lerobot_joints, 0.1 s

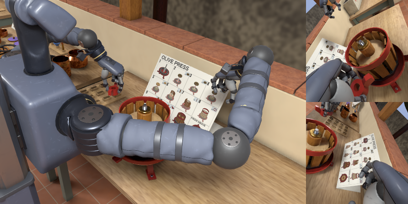R joints 96 62 -75 84 117 -84 -44, 540 -309 322, 0 0 -100, 34 94 0, 37, tips 15 11 113, 15 83 113, 6 44 74, -10 40 66, -21 39 60. L joints 90 52 -74 139 83 -69 33, 359 75 251, -1 1 -100, -53 85 1, 21, tips 15 -21 124, 15 -69 125, 6 -45 63, -10 -43 56, -22 -42 51. Torso joints 623. Base. Camera -214 -695 833, 60 57 -56, 71 -70 4
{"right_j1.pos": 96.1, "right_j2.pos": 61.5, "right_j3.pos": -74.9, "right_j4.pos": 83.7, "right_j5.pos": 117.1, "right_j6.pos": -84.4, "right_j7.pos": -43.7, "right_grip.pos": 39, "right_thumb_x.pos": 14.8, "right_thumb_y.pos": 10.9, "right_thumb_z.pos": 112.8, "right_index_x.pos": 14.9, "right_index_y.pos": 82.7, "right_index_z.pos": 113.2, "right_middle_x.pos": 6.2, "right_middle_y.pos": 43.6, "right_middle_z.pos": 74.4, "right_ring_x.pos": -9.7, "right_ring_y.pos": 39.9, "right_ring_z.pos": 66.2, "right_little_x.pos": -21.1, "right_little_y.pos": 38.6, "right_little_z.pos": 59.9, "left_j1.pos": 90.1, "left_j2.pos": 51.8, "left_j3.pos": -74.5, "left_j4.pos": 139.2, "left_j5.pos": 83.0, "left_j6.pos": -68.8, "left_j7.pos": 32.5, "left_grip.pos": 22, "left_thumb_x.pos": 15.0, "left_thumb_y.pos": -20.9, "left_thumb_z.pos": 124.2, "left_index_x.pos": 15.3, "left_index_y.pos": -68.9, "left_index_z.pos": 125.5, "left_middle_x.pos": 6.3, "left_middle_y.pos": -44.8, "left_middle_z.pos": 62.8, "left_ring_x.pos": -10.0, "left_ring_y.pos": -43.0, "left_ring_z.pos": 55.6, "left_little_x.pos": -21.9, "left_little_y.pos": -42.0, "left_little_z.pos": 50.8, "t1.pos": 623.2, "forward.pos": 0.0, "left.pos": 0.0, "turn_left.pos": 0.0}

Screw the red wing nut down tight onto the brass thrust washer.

{"right_j1.pos": 96.0, "right_j2.pos": 61.7, "right_j3.pos": -74.9, "right_j4.pos": 83.7, "right_j5.pos": 117.2, "right_j6.pos": -84.3, "right_j7.pos": -43.9, "right_grip.pos": 39, "right_thumb_x.pos": 14.5, "right_thumb_y.pos": 10.0, "right_thumb_z.pos": 112.8, "right_index_x.pos": 15.0, "right_index_y.pos": 82.1, "right_index_z.pos": 112.6, "right_middle_x.pos": 6.3, "right_middle_y.pos": 43.7, "right_middle_z.pos": 73.8, "right_ring_x.pos": -9.8, "right_ring_y.pos": 39.8, "right_ring_z.pos": 66.1, "right_little_x.pos": -20.9, "right_little_y.pos": 38.6, "right_little_z.pos": 59.9, "left_j1.pos": 95.6, "left_j2.pos": 33.8, "left_j3.pos": -76.0, "left_j4.pos": 136.3, "left_j5.pos": 72.1, "left_j6.pos": -82.8, "left_j7.pos": 65.5, "left_grip.pos": 6, "left_thumb_x.pos": 16.3, "left_thumb_y.pos": -40.1, "left_thumb_z.pos": 120.1, "left_index_x.pos": 17.1, "left_index_y.pos": -49.7, "left_index_z.pos": 120.0, "left_middle_x.pos": 6.3, "left_middle_y.pos": -44.8, "left_middle_z.pos": 62.7, "left_ring_x.pos": -10.2, "left_ring_y.pos": -43.4, "left_ring_z.pos": 55.4, "left_little_x.pos": -21.5, "left_little_y.pos": -42.0, "left_little_z.pos": 50.8, "t1.pos": 623.7, "forward.pos": 0.0, "left.pos": 0.0, "turn_left.pos": 0.0}
